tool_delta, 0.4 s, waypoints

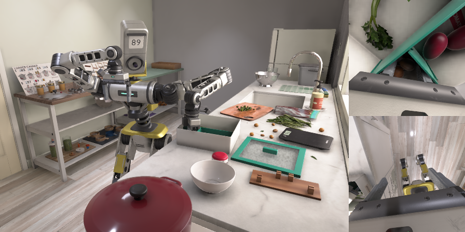R -270 290 1098, 0 100 0, -95 0 31, 110. L 81 485 1056, 0 100 0, 22 0 -97, 46. Base. Camera 504, 0 33 95, 100 0 0

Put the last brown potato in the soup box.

R500500499 L500500490500500500501 B501500500
